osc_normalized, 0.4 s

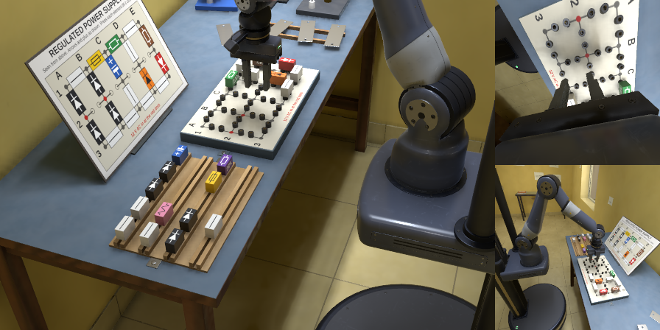R 480 -151 94, 0 -1 -100, 100 -2 0, 36. Base. Camera 6 1090 909, 30 -72 -62, -94 -35 -4

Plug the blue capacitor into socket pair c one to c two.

[0.267, 0.531, 0.000, 0.000, 0.000, 0.000, 0.35, 0.000, 0.000, 0.000]
